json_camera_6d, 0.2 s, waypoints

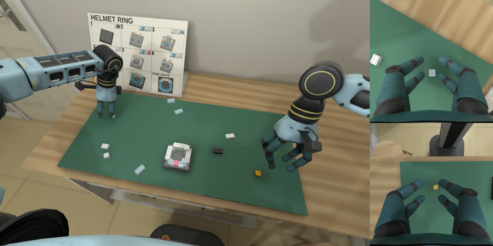R 252 101 449, -7 84 53, -98 -15 11, 27, tips 19 -22 131, 19 21 131, -19 22 131, -19 -22 131. L -312 -48 659, -35 65 67, -30 -76 57, 27, tips 19 22 131, 19 -22 131, -19 -22 131, -19 21 132. Base. Head 10 53. Camera 1353, 0 -59 -80
{"right": {"position": [0.252, 0.101, 0.449], "rotation": [-0.170, 0.514, -0.841, -0.983, -0.152, 0.106], "gripper": 0.027, "thumb": [0.019, -0.022, 0.131], "index": [0.019, 0.021, 0.131], "middle": [-0.019, 0.022, 0.131], "ring": [-0.019, -0.022, 0.131]}, "left": {"position": [-0.312, -0.048, 0.659], "rotation": [-0.884, 0.002, -0.468, -0.304, -0.761, 0.573], "gripper": 0.027, "thumb": [0.019, 0.022, 0.131], "index": [0.019, -0.022, 0.131], "middle": [-0.019, -0.022, 0.131], "ring": [-0.019, 0.021, 0.132]}, "base": [0.000, 0.000, 0.000], "head": [0.175, 0.932]}

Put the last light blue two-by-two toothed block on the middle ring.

{"right": {"position": [0.252, 0.101, 0.450], "rotation": [-0.170, 0.514, -0.841, -0.983, -0.153, 0.105], "gripper": 0.027, "thumb": [0.019, -0.022, 0.131], "index": [0.019, 0.022, 0.131], "middle": [-0.019, 0.023, 0.131], "ring": [-0.019, -0.022, 0.131]}, "left": {"position": [-0.313, -0.046, 0.663], "rotation": [-0.884, 0.005, -0.467, -0.304, -0.766, 0.567], "gripper": 0.027, "thumb": [0.019, 0.022, 0.131], "index": [0.019, -0.022, 0.131], "middle": [-0.019, -0.021, 0.131], "ring": [-0.019, 0.021, 0.131]}, "base": [0.000, 0.000, 0.000], "head": [0.177, 0.932]}
